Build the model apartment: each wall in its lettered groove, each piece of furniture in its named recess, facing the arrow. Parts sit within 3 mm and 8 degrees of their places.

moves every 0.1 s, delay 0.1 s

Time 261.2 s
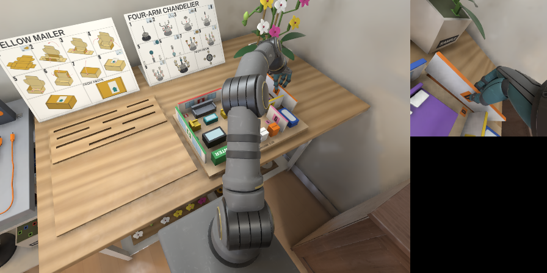C553 R579633415504600497591498542004t512530605i518546606m504547605e526573331

R501504498499500500500
R500503499
R499504500498500499500
R499504502498500499500
R499505502497500499500
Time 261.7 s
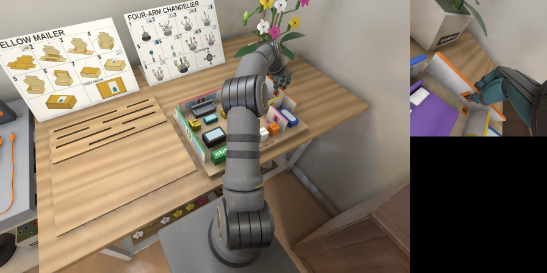C553 R576634411504600495591498541004t512530605i518546606m504547605e521572329

hold
R499503501
R500499500501500500500
hold
hold
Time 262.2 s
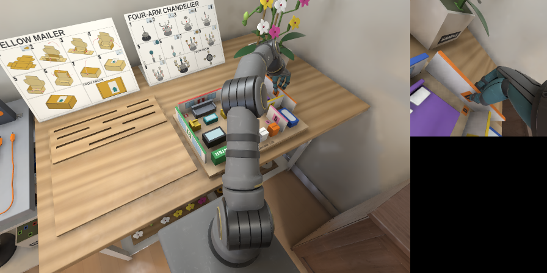C553 R576635412505600494591498541004t512530605i518546606m504547605e521574331

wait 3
R501499499
R501498498
hold
R500500500498499500500
R499503502498499499500
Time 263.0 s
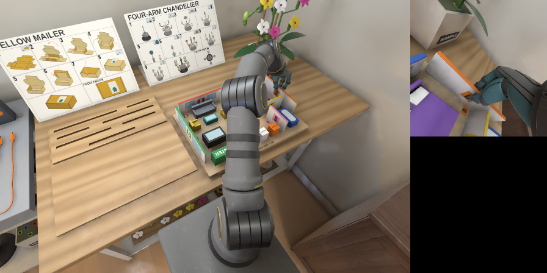C553 R580635414505600494591498542004t512530605i518546606m504547605e525574332

R498505502497500499500
R498504502
R500499500500500500500
hold
Rt503508497m500499500
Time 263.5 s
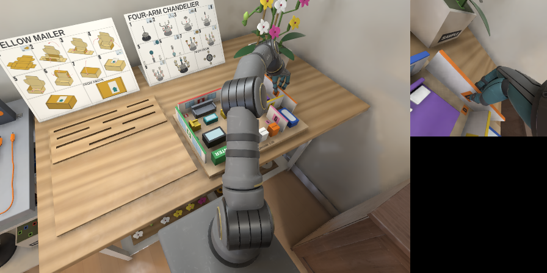C553 R576635412506599491591498541004t512530605i518546606m504547605e521575331

hold
hold
hold
R500497500
R500494500
R500492500
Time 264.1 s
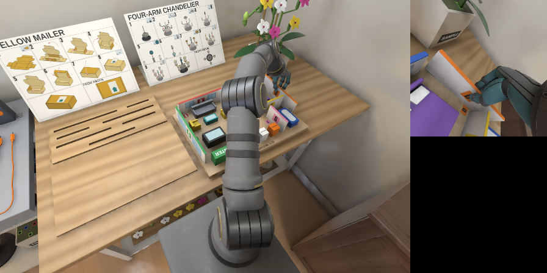C553 R580635415506600492590498543004t513530605i518546606m504548605e526575333

R500492500
R499494500
R498496501500500499500
hold
R499499501
